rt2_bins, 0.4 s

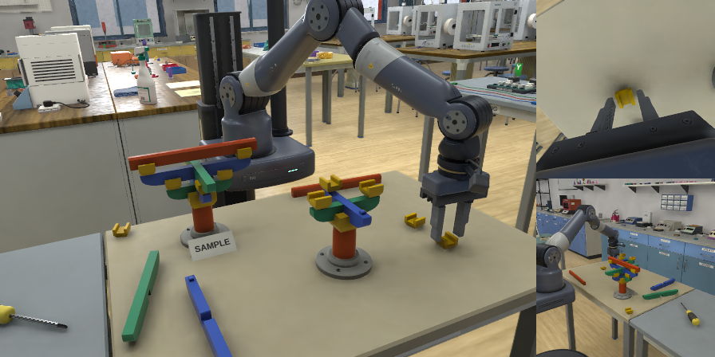R 630 201 32, -1 -1 -100, -11 -99 1, 41. Base. Camera 1136 -363 435, -86 34 -38, 38 92 -4

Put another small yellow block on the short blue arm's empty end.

0 128 128 118 128 128 128 161 128 128 128
